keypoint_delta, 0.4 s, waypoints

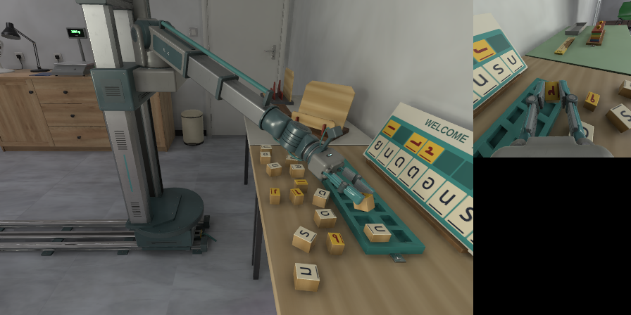R 285 319 453, 52 26 -82, -85 7 -52, 25. Base. Camera 421, 1 46 89, 100 -1 0

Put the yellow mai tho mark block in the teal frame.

R611481627389553466424548507 B500500500
